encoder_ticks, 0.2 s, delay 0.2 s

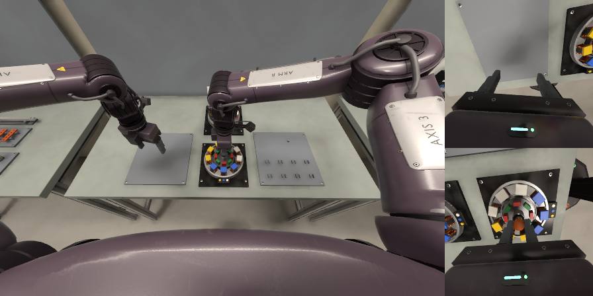R joints 105 10 -113 91 -69 14 82, 467 -5 101, -1 -1 -100, -100 1 1, 23. L joints 121 54 -126 112 -74 12 -49, 448 266 143, 1 0 -100, -25 -97 0, 80. Torso joints 778. Base. Head 0 55. Camera 128 3 609, 56 0 -83, 0 -100 0
3238,2161,760,3086,1258,2209,2977,23,3430,2658,613,3327,1210,2190,1485,80,778,0,0,2048,2048,2679

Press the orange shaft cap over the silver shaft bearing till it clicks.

3235,2158,760,3083,1260,2207,2977,0,3430,2659,613,3327,1211,2190,1484,80,778,0,0,2048,2049,2679
